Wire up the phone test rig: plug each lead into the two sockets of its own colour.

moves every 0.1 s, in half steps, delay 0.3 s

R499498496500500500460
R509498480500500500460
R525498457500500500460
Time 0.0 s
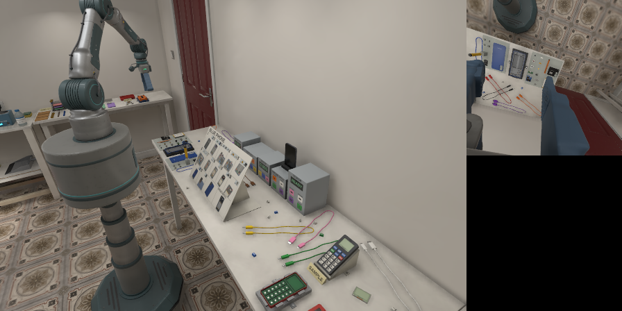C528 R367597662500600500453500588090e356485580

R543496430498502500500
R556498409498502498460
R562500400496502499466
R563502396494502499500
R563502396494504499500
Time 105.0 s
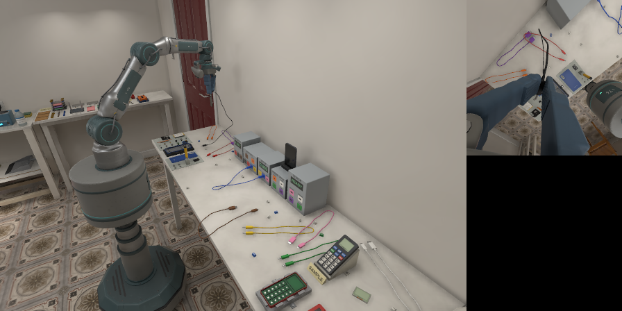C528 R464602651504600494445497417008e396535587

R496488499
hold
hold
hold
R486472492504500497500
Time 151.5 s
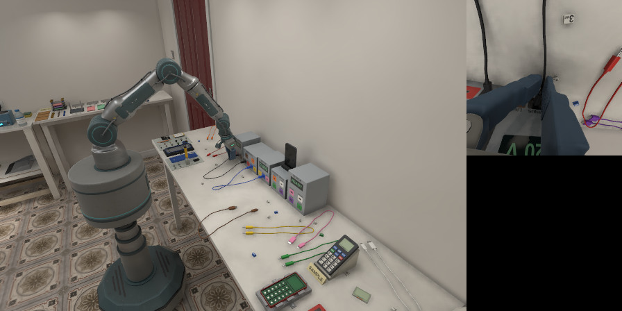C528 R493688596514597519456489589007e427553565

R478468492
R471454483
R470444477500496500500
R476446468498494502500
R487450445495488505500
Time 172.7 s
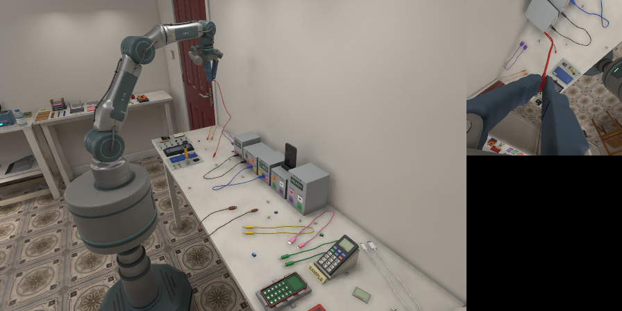C528 R470578614499599512433508426007e405526539

hold
hold
hold
R497498496502504500500
R490500488504518497500
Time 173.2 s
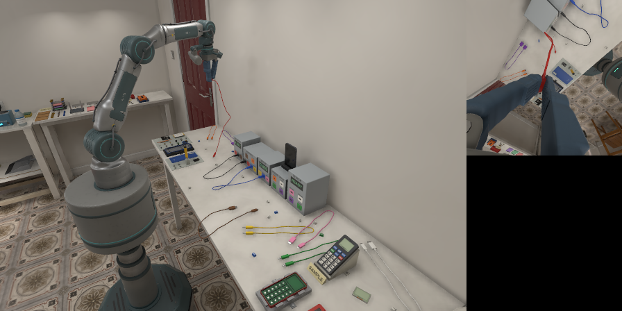C528 R469577614499599512433508426007e404526538

R478502479507534495500
R469502471511552494500
R466502469513564494500
R468504469514572498500
R471508471514576500500
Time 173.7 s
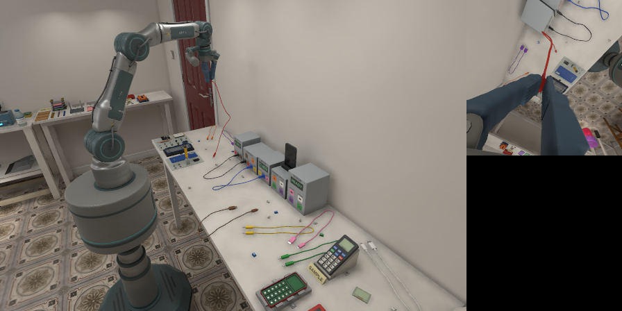C528 R467578612503599515423512438007e400522534

R473510472516578501500
R473510472517578503500
R475510470519576505500
R477512470519576507500
R479516469519576507500
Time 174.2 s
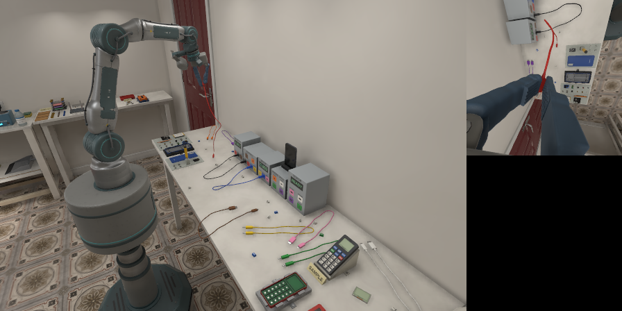C528 R460581605517596521402518499007e386513521

R479520469520576509500
R478524467522576510500
R479530463520574511500
R476542453515564514500
R470558442507550515500
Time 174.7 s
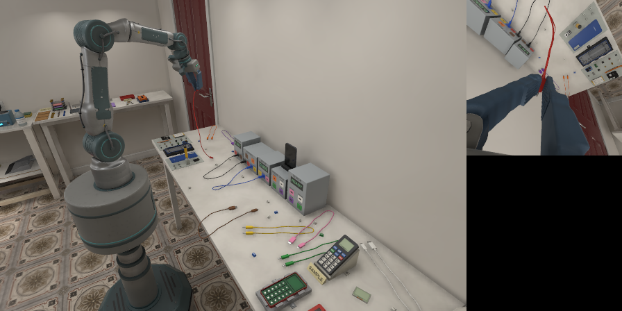C528 R454586598527594523422507562007e377510512

R467578426500530514500
R467592416496512513500
R479602412492500512500
R498604415492498512500
R525606423492498512500
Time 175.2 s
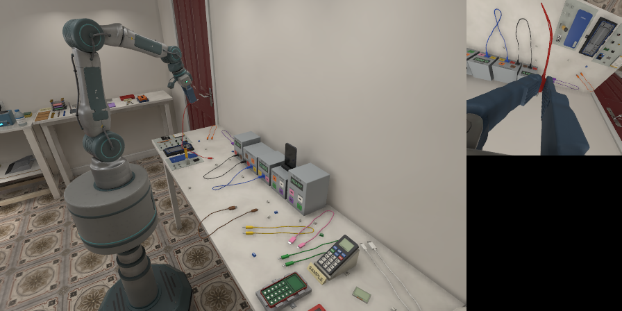C528 R448598587527594519454495589007e372509505

R549602429492500512500
R566598436492500514500
R573596439494500513500
R575596443494500513500
R576596448496500511500
